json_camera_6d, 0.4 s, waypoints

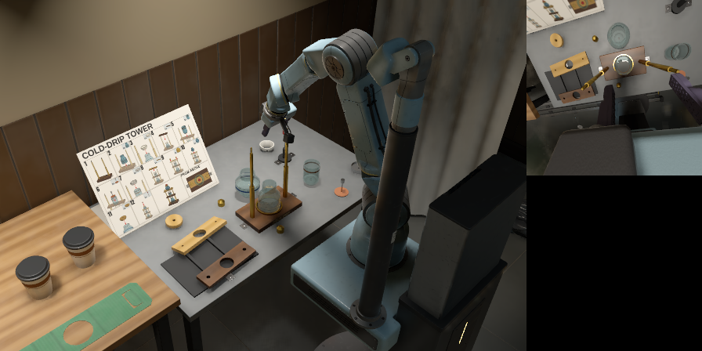R 10 -131 1666, -25 54 80, 74 -43 52, 70. Base. Camera 1285, 0 -78 -63
{"arm": {"position": [0.010, -0.131, 1.666], "rotation": [-0.623, -0.724, 0.296, 0.742, -0.426, 0.518], "gripper": 0.070}, "base": [0.000, 0.000, 0.000]}

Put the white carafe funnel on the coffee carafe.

{"arm": {"position": [-0.024, -0.191, 1.793], "rotation": [-0.633, -0.712, 0.304, 0.736, -0.431, 0.522], "gripper": 0.070}, "base": [0.000, 0.000, 0.000]}
